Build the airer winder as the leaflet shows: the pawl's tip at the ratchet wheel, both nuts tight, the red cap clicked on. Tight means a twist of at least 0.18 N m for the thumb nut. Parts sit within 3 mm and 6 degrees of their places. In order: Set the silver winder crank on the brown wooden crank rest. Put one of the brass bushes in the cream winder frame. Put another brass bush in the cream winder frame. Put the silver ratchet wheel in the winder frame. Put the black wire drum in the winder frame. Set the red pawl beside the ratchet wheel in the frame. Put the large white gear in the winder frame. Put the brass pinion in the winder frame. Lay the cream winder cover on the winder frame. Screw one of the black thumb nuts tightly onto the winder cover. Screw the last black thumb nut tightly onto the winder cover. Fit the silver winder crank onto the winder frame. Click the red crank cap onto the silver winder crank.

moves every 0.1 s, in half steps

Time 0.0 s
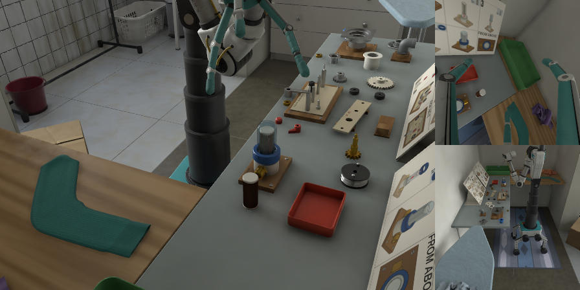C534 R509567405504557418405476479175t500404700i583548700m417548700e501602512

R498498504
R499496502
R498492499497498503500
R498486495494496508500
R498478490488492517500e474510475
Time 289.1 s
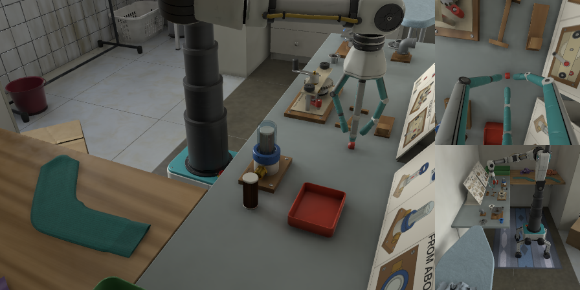C534 R569626444500600500565500424030t500479699i519511699m481510699e480543444

R498484504
hold
R498496504
hold
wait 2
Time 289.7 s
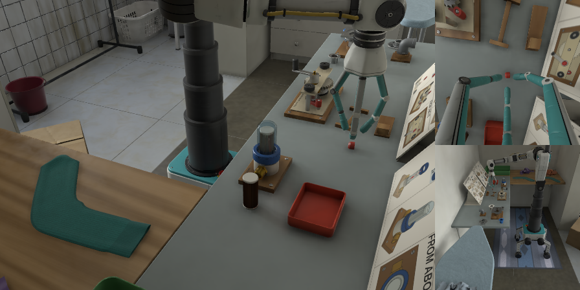C534 R569625444500600501565501424030t500479699i519511699m481510699e480543444

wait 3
R494496504497502497500t500501500i497499499m503499499
R491496505497504492500t500508497i488493496m512494496
R487496505497506488500t500501500i497498500m503499500
R486498507496508483500t500508498i490494497m510494497
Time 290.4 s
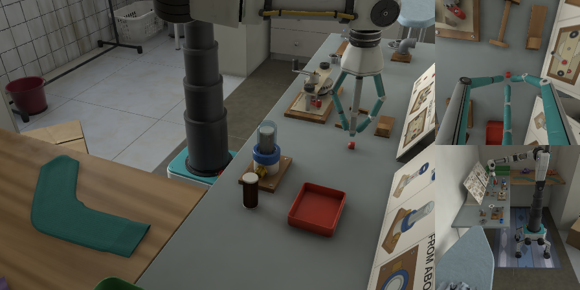C534 R568625444503600499563497423015t500484697i511506697m489507697e477542443

R484498506494510478500t500496502i506503502m494503502
R481496509493512471500
R476496509493514466500t500495502
R471496511493516462500
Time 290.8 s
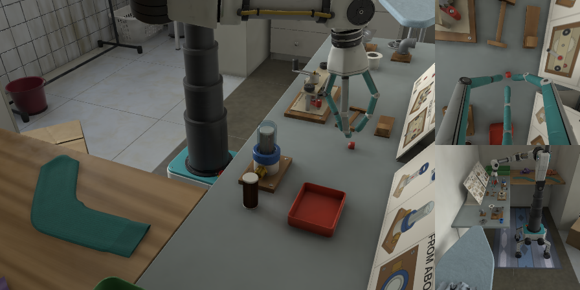C534 R567625445517598495557486419025t500481699i516509699m484509699e466542441

R468498512492516457500
R468498514494516454500
R468498514495516450500
R470500513495518450500
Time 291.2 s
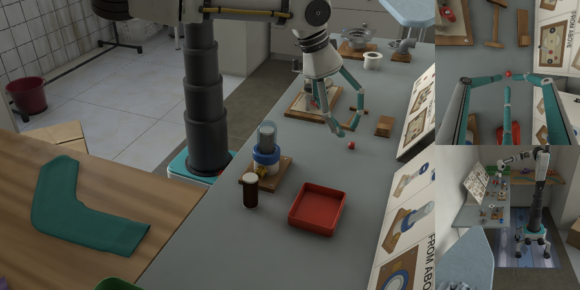C534 R563624446540591488544470415026t500481700i517509699m483510699e449539440

R476506511498518449500
R483512510498516449500
R488518508500514450500
R491518507499512452500
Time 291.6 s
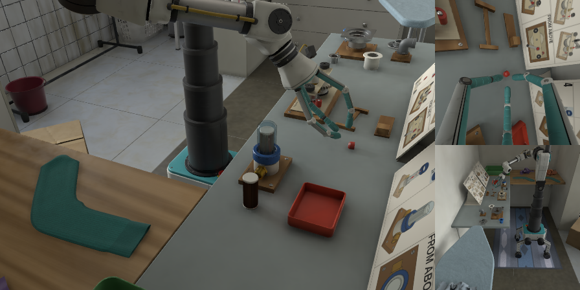C534 R562625446562576482525458413026t500481700i517509699m483510699e436536442

R492514508500510461500
R495508507499506471500
R499506508500504480500
R504504511501502483500e478528515
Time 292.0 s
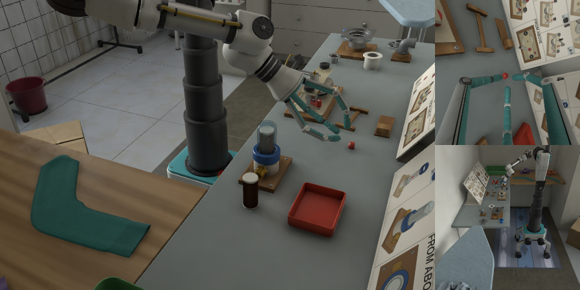C534 R561627447574563479513455412026t500481700i517509699m483510699e431537443

R506504511502502486500e467552527
R498504506502502486500e450566539
R492506499501504483500e437582555
R491508496501506478500e431598573
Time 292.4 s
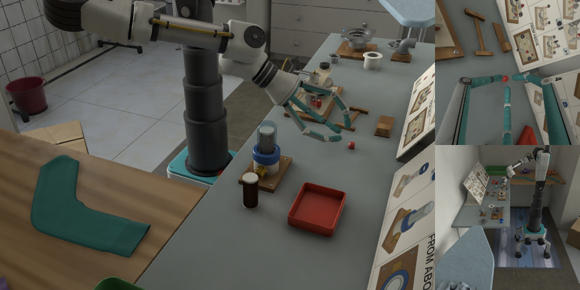C534 R562627448579557479509455411026t500481700i517509699m483510699e425546449

R493510497500508476500e435600581
R491508496499508478500e444590578
R493506497499506482500e459568565
R494504498499504487500
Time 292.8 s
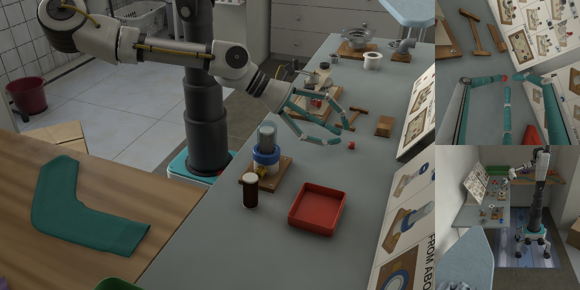C534 R562629447585548476500455411026t500481700i517509699m483510699e416561460

R498502499500502491500
hold
hold
hold
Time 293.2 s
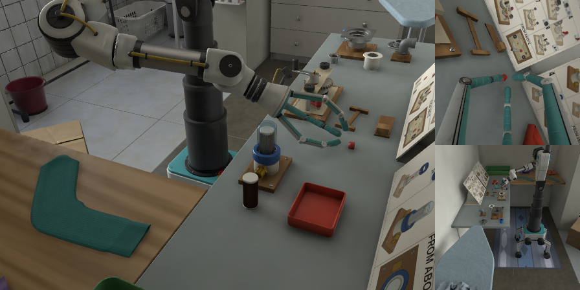C534 R562629447586544476498455411026t500481700i517509699m483510699e415565464

R506506502
R513514501501500498500e509518508
R520520500e515526511
R522522499
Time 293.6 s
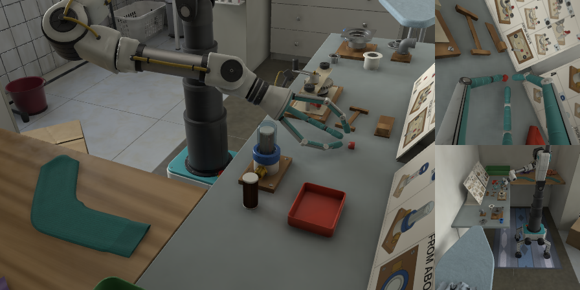C534 R563631446586544476498455411026t500481700i517509699m483510699e416567465

R520518498
R520512498e518516503
R517508496e516514503
R516502498
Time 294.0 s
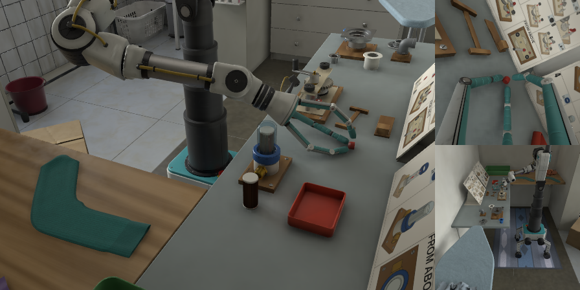C534 R567634446587544476497455411026t500481700i517509699m483510699e419571467

R511502500
hold
hold
Rm499499501
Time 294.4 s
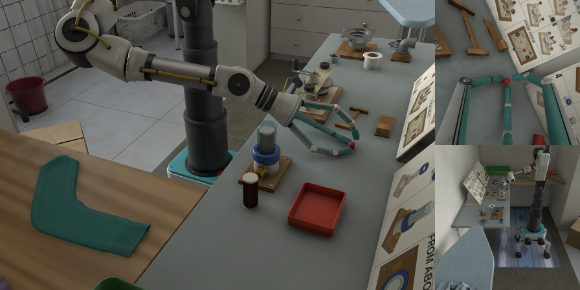C534 R568634445587544476498455411025t500481699i517509699m484510699e421572467

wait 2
Rt500505500i496498500m503497500
Rm504497500
Rt500505500m504497500
Rt500500499i496498501m499499500
